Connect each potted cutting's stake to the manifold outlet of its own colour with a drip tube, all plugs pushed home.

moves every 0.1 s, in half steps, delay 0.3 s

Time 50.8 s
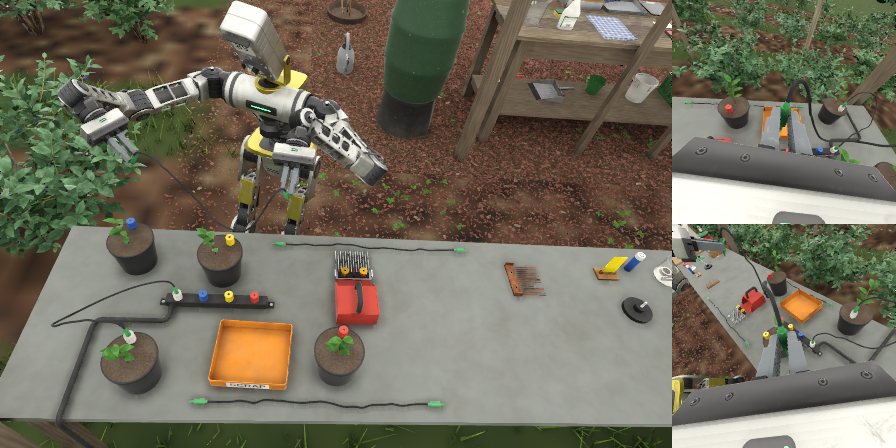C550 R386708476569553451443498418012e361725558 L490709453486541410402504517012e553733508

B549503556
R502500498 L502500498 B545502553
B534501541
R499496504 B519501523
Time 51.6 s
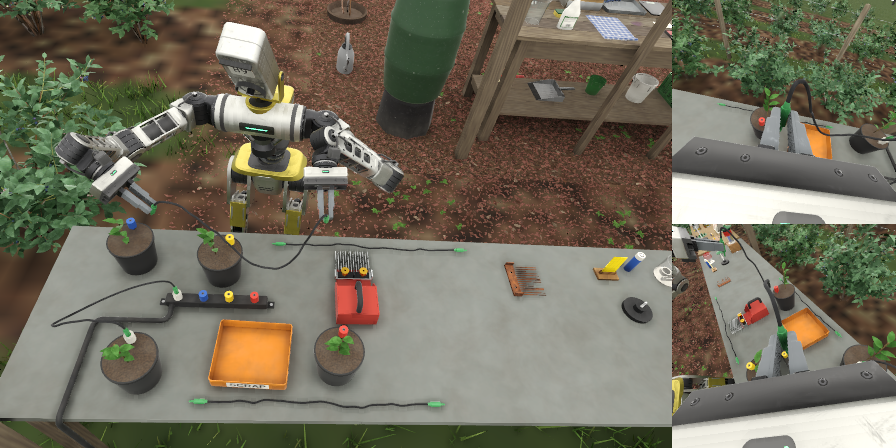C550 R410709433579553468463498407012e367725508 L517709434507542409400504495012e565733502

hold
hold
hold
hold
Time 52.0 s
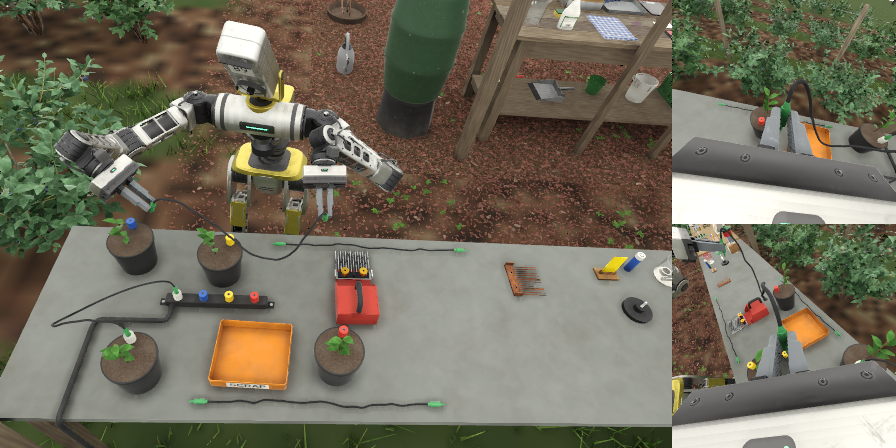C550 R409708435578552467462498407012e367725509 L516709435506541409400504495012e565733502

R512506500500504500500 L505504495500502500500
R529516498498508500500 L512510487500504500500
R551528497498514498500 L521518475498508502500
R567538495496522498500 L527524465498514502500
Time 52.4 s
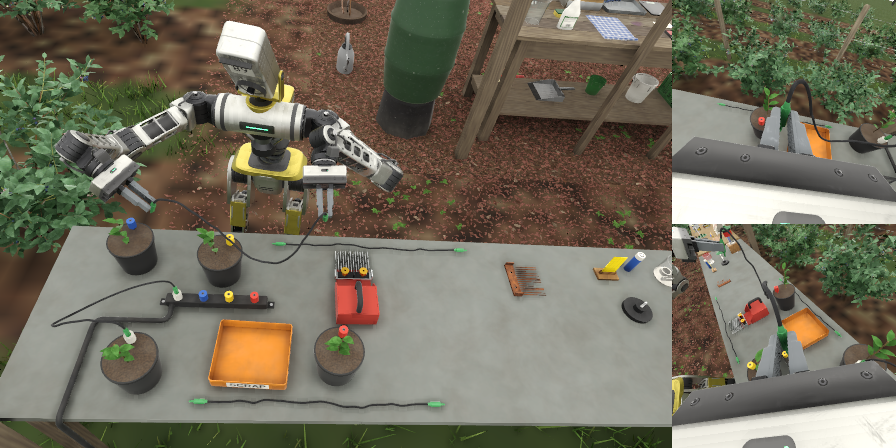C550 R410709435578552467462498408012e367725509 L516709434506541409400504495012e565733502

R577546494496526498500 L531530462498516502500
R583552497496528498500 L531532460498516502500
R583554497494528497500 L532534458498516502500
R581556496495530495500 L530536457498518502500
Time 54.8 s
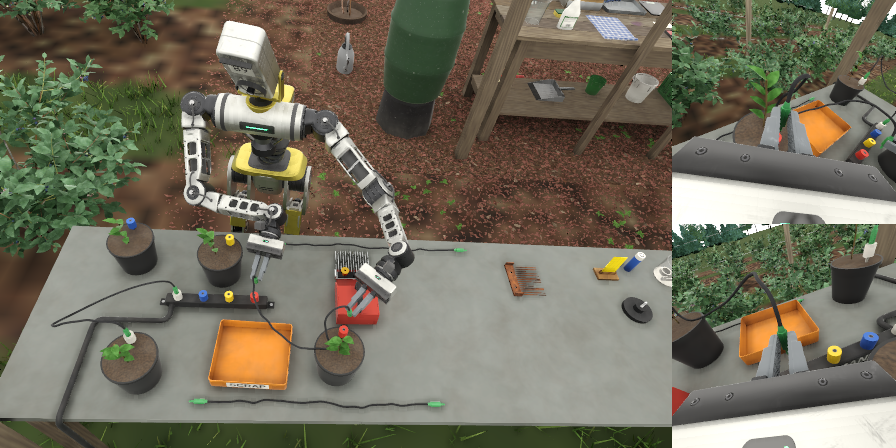C550 R469786434478530407403499523012e414777512 L536762396435530430427500568012e563757505

R496508499500502500500 L500506498
R498504500 L500502500
hold
hold
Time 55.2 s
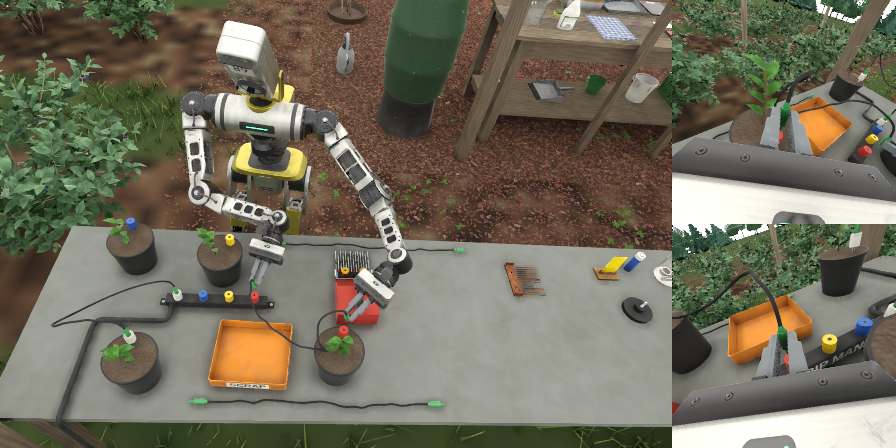C550 R467792434471530409405500530012e417778513 L535766395433530432428500570012e560758503

hold
hold
hold
hold
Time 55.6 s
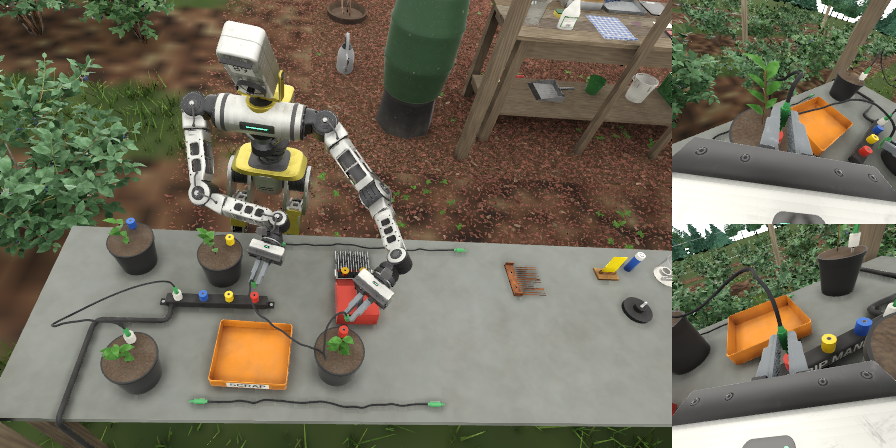C550 R467792435471530409405500530012e417778513 L535766395434530432428500570012e560758503

hold
R500514498494500501500 L498514498502500502500
R501530496490500503500 L499526496503500504500
R500532498488500502500 L499530496503500504500
R500524500488500500500 L500524498501500504500
R502518502 L500518498502500502500
R502514502 L500516500
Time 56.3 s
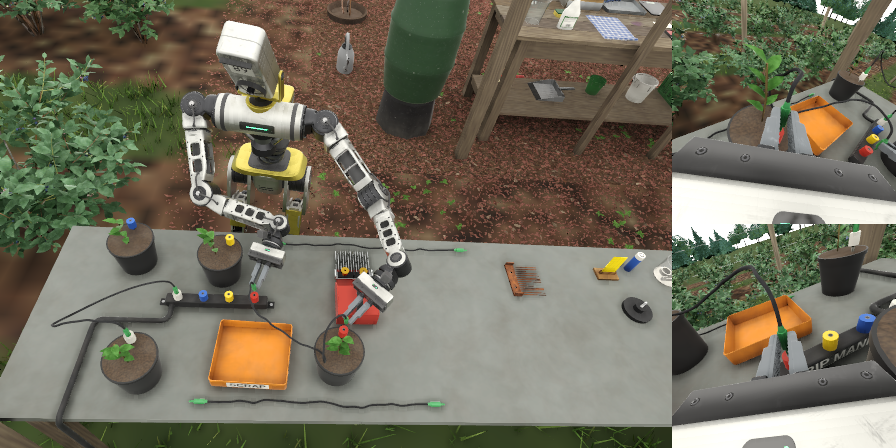C550 R467796434471525408405500531012e417779514 L535769394433529432428497570012e559759502

R502514500 L500514500
R500518500 L500514500
R500520500
hold
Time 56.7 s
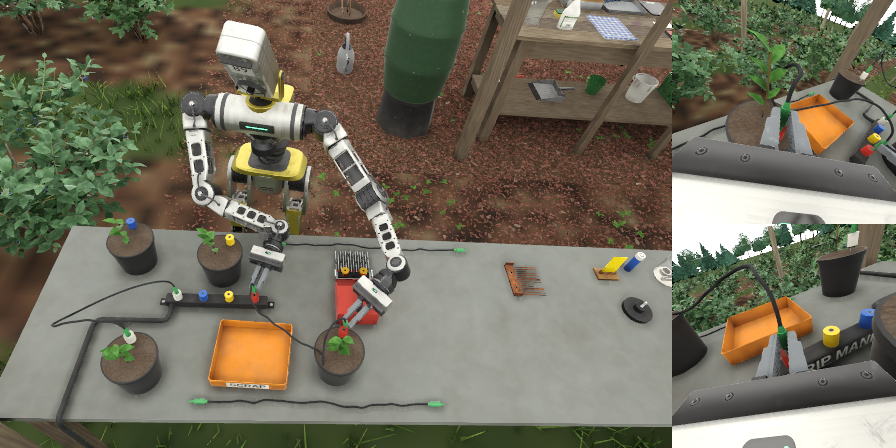C550 R467799434470520407405502531012e418781516 L535773394433529432428496570012e557760502

hold
R500508500 L500504498
R500498500 L500494498
R500486500 L500482500
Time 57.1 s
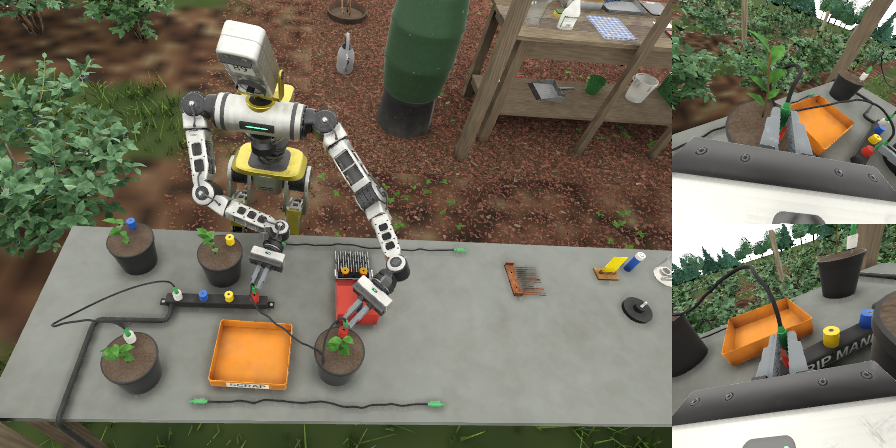C550 R467799434470518406405502531012e419781516 L535773394433528432428496569012e557760502

R500476500 L500472502
R500480500 L500480500
R500492500 L500490498
hold
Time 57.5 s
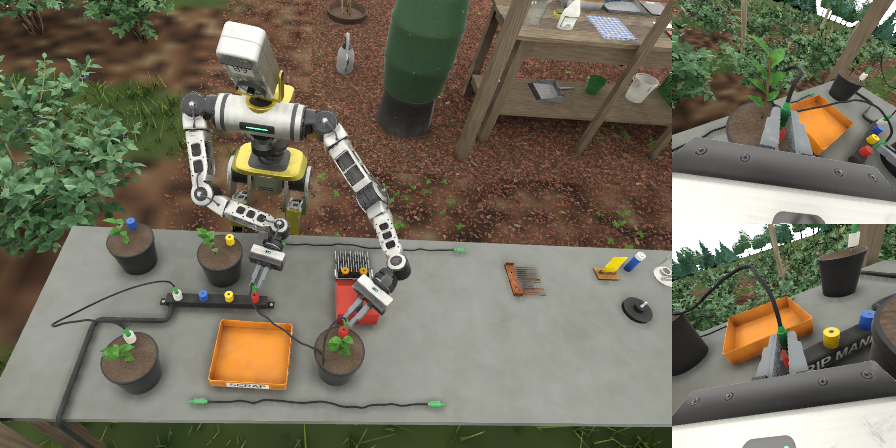C550 R467797434471521407405502530012e418781516 L535770394433529432428496569012e557759502

R500498500
hold
hold
R500514498 L498516502
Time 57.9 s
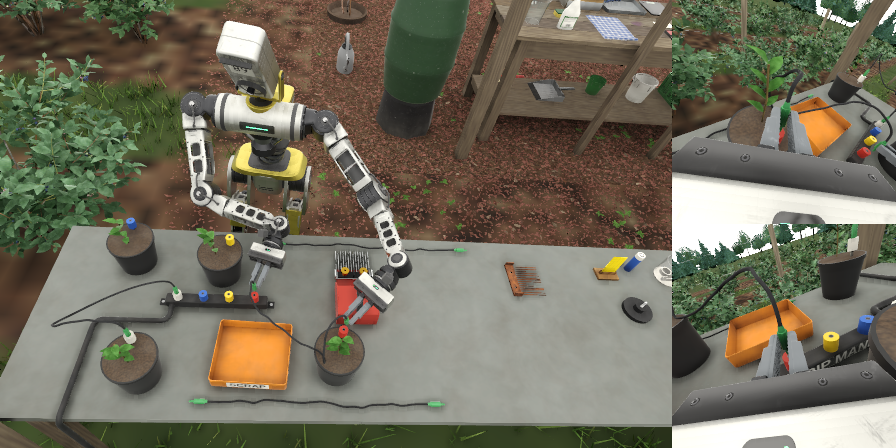C550 R467795434471521407405502530012e417780515 L536768394433529432428496570012e558758501

R501526496 L498530502
R502524498 L498526500
R502514500 L500516500
R500512500 L500512500
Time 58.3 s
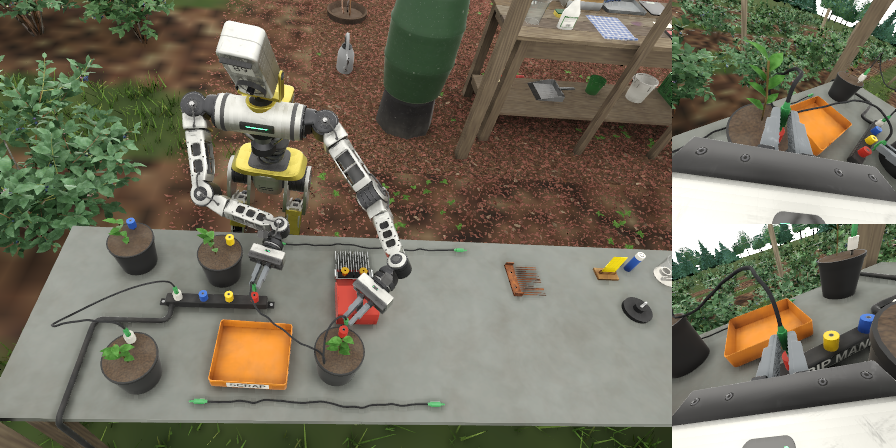C550 R467797434470521407405502531012e418781515 L535770394433529432428496570012e558759502

R500516500 L500514500
L500516500
hold
hold
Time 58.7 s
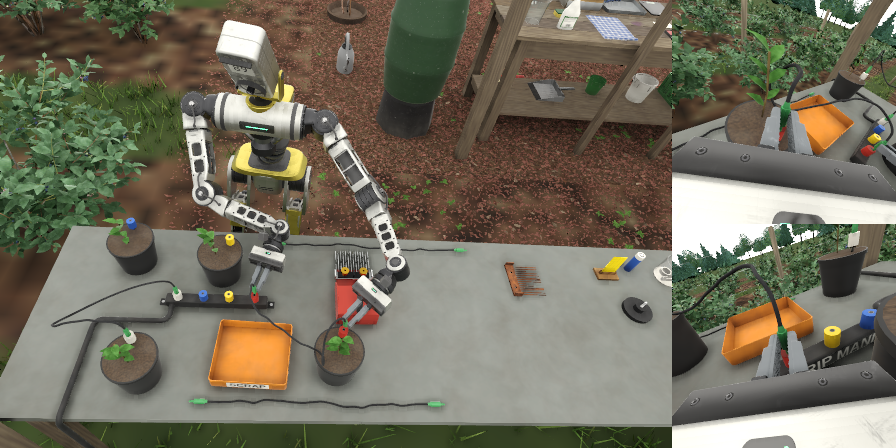C550 R467799434470519406405502530012e419781516 L535773394433528432428496569012e557760502

R500506498e495496493 L500506498e506490499
R500496498 L500494498
R500484500 L500484500
R500474500 L500474500
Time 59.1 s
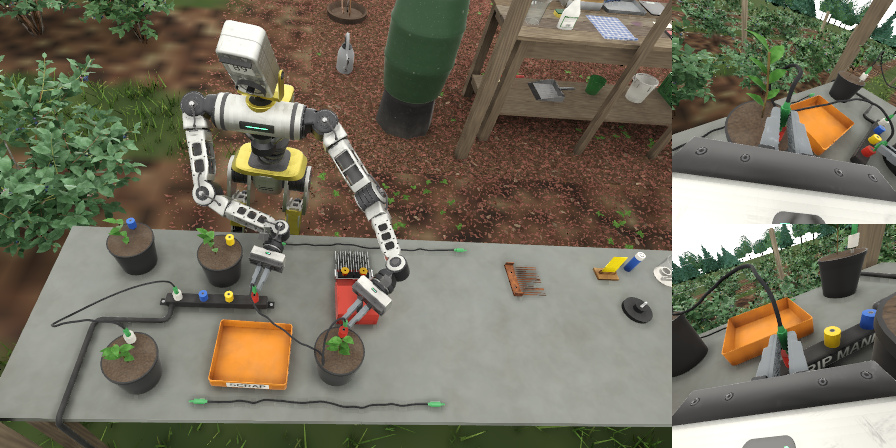C550 R467799434470519406405502530012e419781516 L535773394433528432428496569012e557761502

R500480500 L500480500
R498490500 L500490500
hold
hold
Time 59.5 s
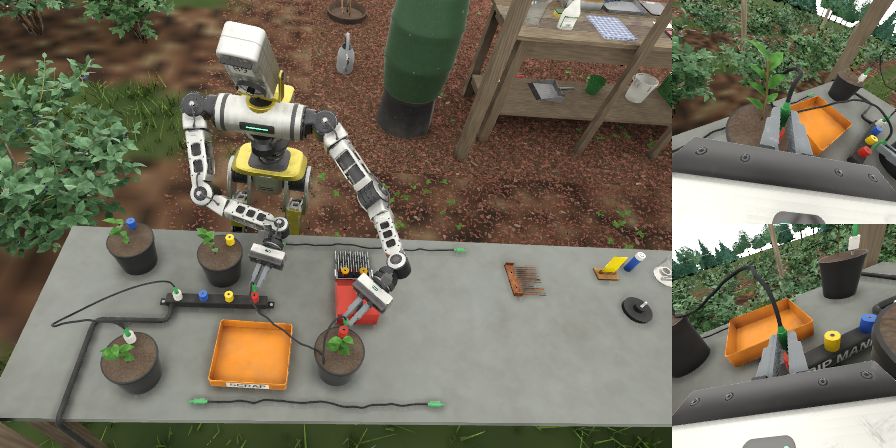C550 R467795434471521407405502530012e418780515 L535769394433529432428496569012e558758502

L500500500
hold
R502502500 L500502500
R502514502 L502514500
R502526502 L504528501
R502526502 L502524500
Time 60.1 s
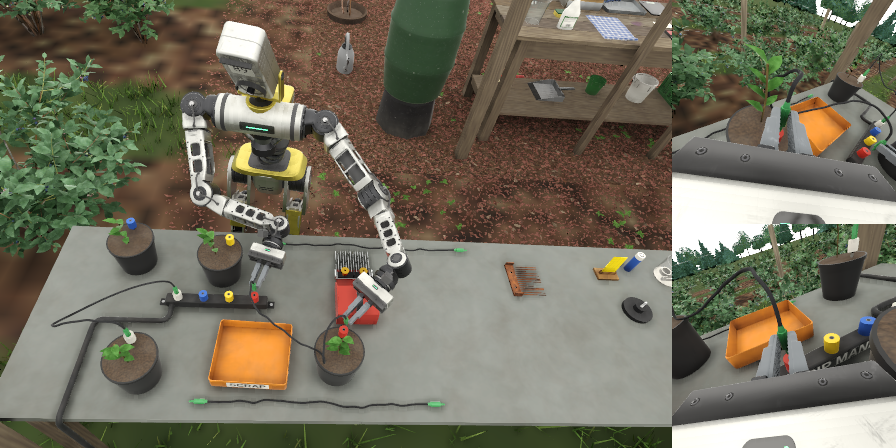C550 R467794434471521407405502530012e417780514 L535768394433529432428496570012e559758502

R502518502 L500514500
R502512500 L500510502
R500516500 L500514500
hold
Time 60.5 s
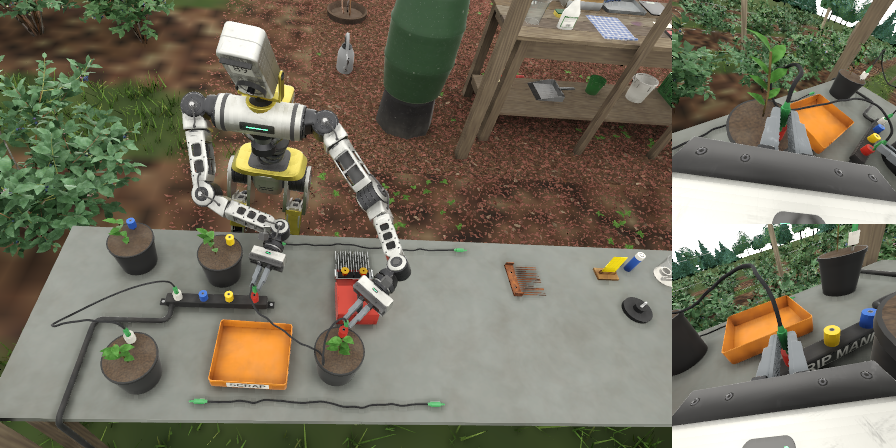C550 R467799434470520407405502531012e418781516 L536773394433529432428496570012e558759502

hold
R500506500 L500504500
R500494500 L500494500
R500484500 L500482500
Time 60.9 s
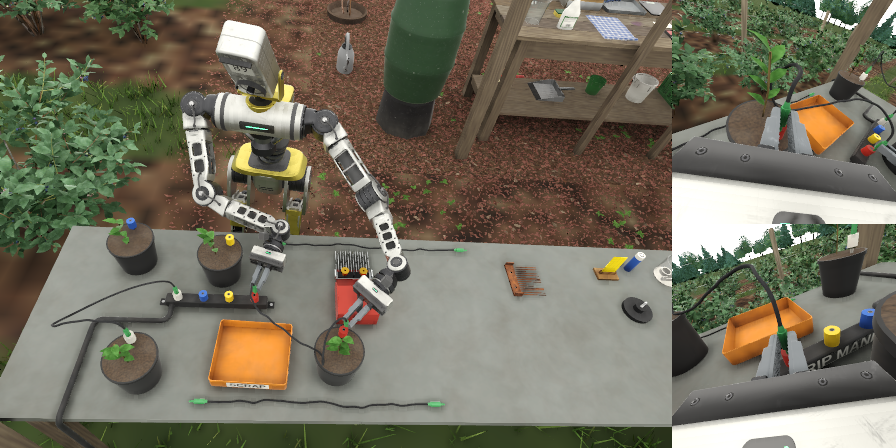C550 R467799434470519406405502531012e419781516 L536773394432528432428496569012e557760502

R500474500 L500474500
R500482500 L500480500
R500490500500500502500 L500490500
L500496500
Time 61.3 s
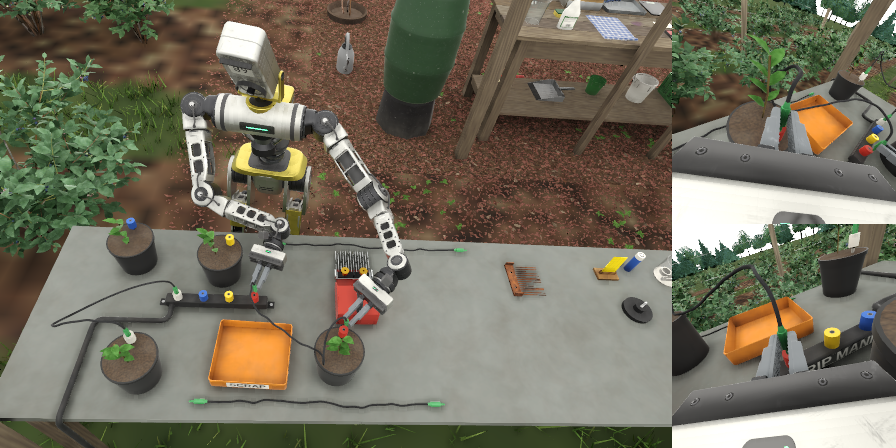C550 R467796434471521407405502530012e418781515 L536770394433529432428496569012e558759502

hold
hold
hold
R499516496 L496516498
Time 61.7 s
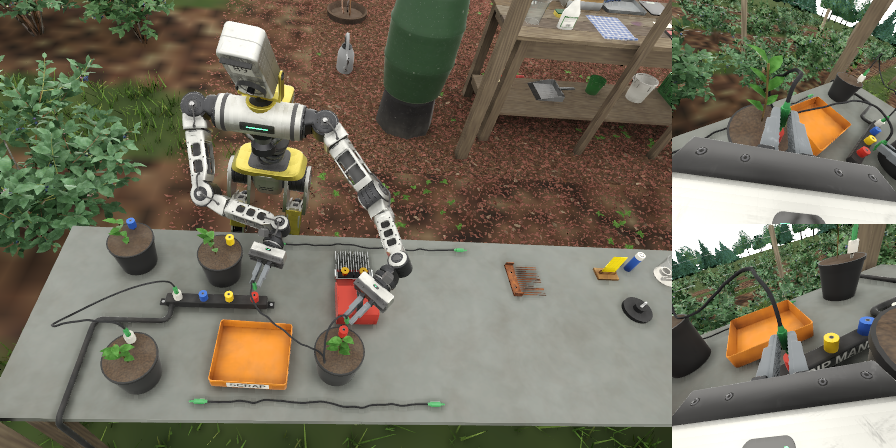C550 R467794434471521407405501530012e418780515 L536768394433529432428496570012e559758502

R497530492e502500500 L495528495
R499526494500500498500 L497526496
R500514498 L498516498
R502512502 L498512500
R502516502 L500514500
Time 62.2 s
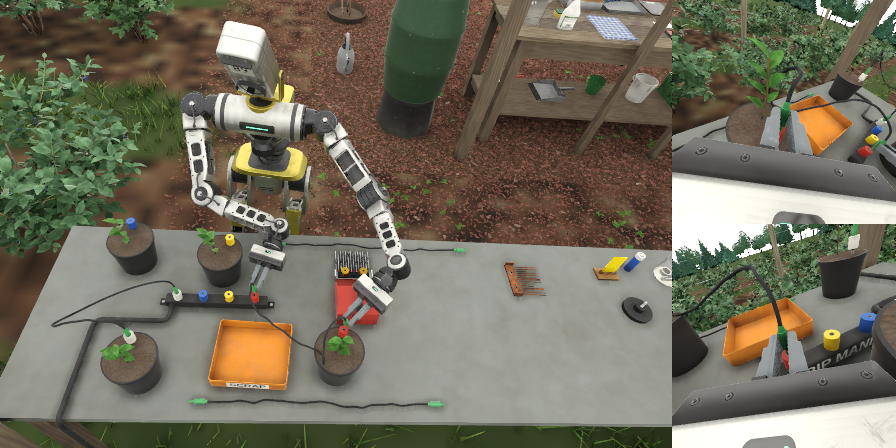C550 R467798434470521407405501530012e418780515 L535771394432529432428496570012e557759502

L500516500
L500516500504502499500
hold
hold
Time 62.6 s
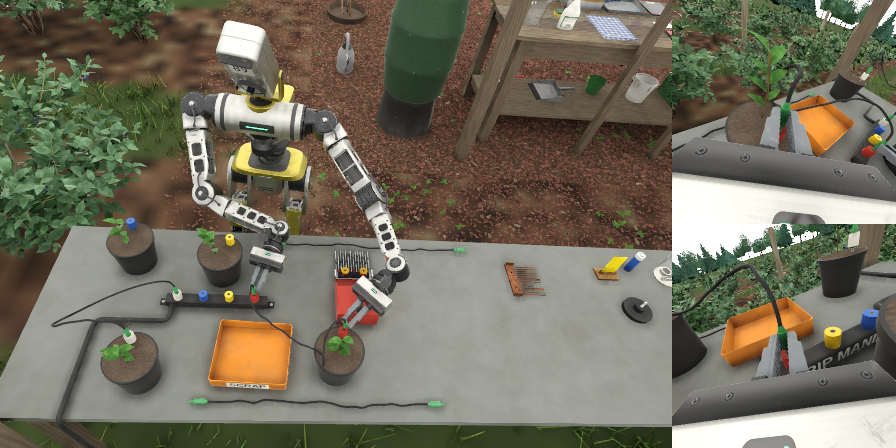C550 R467799433470519406405502531012e419781515 L535773394433528432428496569012e556760501

R500504500 L498504500
R500494500 L498494498
R499490496510498497500 L497490496498502498500
R497488494512498498500 L493488493494502497500
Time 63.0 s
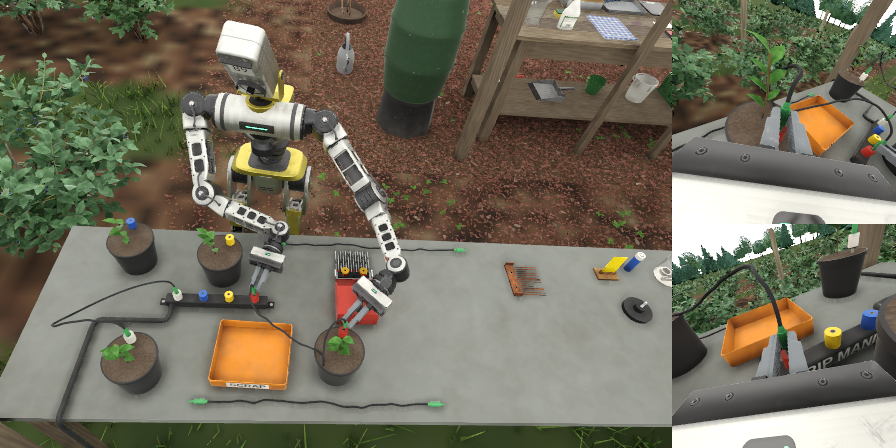C550 R467799433470519406405502531012e419781515 L535773394432528432428496570012e556759501

R499494494510500499500 L493494493494502497500
R499500494508500499500 L495498495
L498500498498500500500
hold
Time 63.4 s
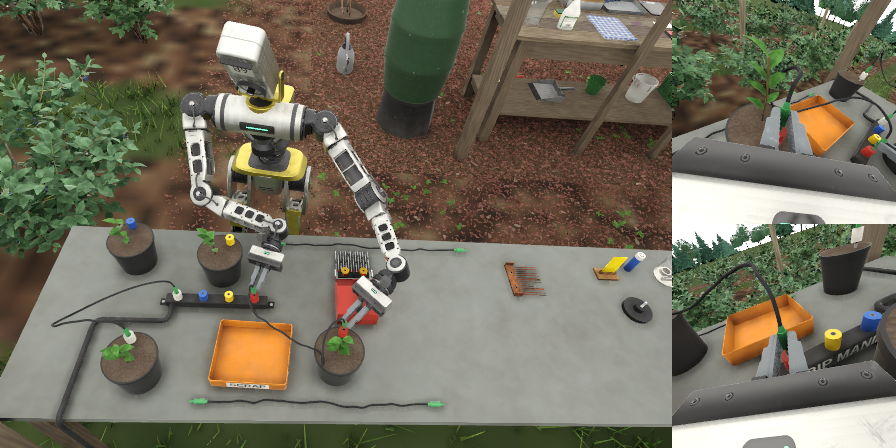C550 R467797433472526408404501530012e417780514 L534771393432529432429498570012e556758500

hold
R500504500 L500506500
R498506502 L498510500
R498508502 L498510500
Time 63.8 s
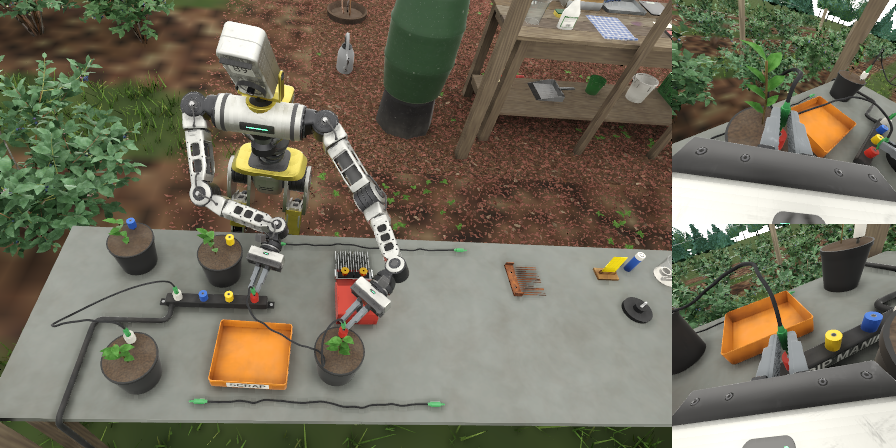C550 R467797432472529409404501530012e417779514 L534771392432528432429500571012e555758500

R500510500 L500508500
R500510500 L500508500
R500508500 L500508500
L500508500
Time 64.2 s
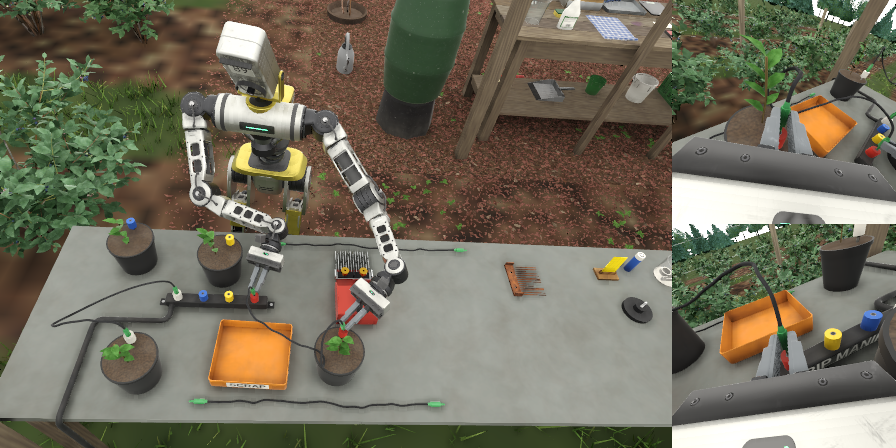C550 R466798432472529409404501530012e417780514 L533772392432528432429500571012e555759499

R500504500
hold
hold
R500504500500500502500 L500506500498500504500
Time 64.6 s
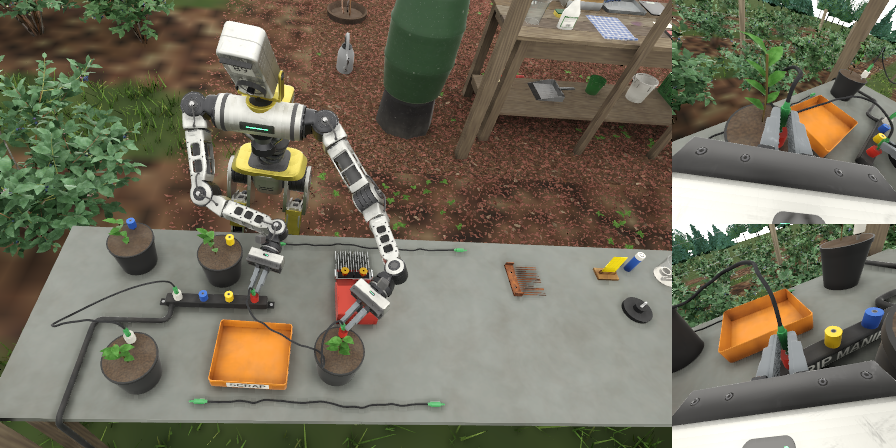C550 R466799432472529408404501530012e417780515 L534773392432527432429500571012e554759499

R500506502 L500506502493500507500
R500506502498500500500 L502506502491500509500
R501506504498500500500 L502508502491500509500
R501506504500502502500 L502508502491500509500
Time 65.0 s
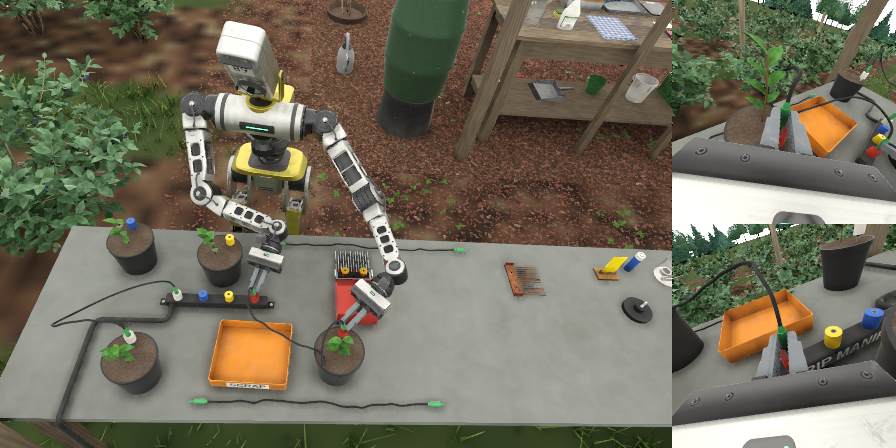C550 R466799432472528408404500529012e418780515 L534773392431524431429499571012e554760500

R501506506500502502500 L504508502493500509500
hold
L500508500500500500500
L500508500
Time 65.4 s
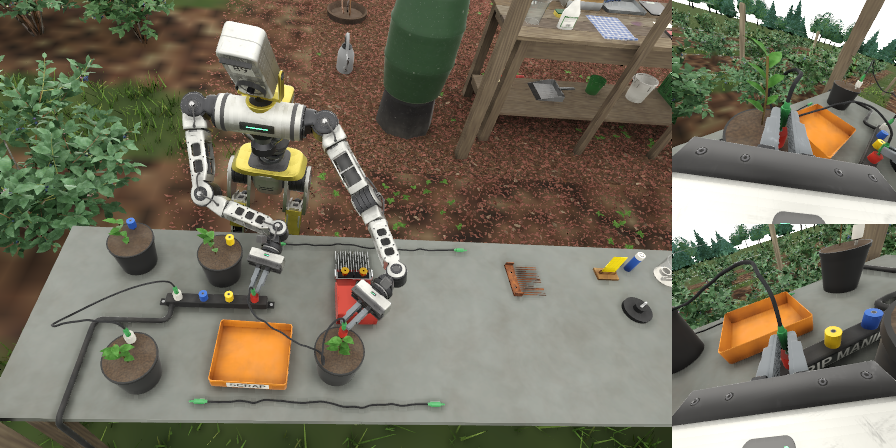C550 R467799432471525408405500530012e418780515 L534773393430514430429500571012e554763501

hold
R500510502 L500510500
R500522502508500499500 L502526498504500497500
R498538500512500500500 L502548496509502493500
R496554498516502500500 L505568495513500492500
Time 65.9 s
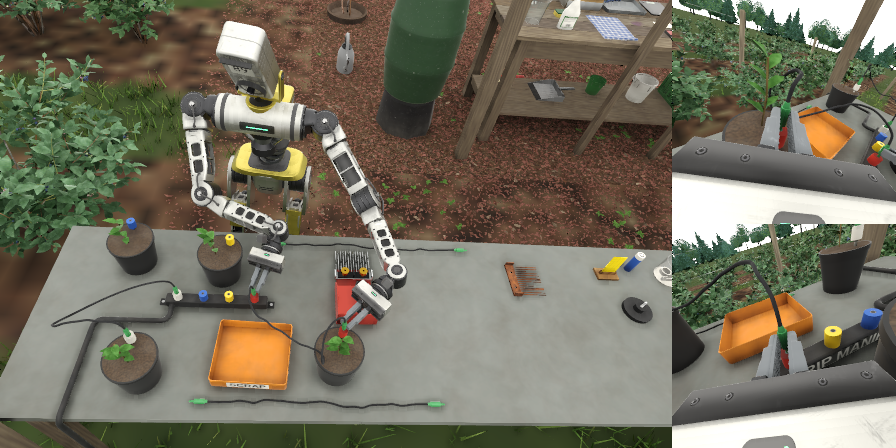C550 R467799433471524407405501530012e418781515 L534773393430511430429500571012e553763501

R495566495518502498500 L505584493515500490500
R495570495 L505588493518500488500
R493564491518502498500 L505578493
hold
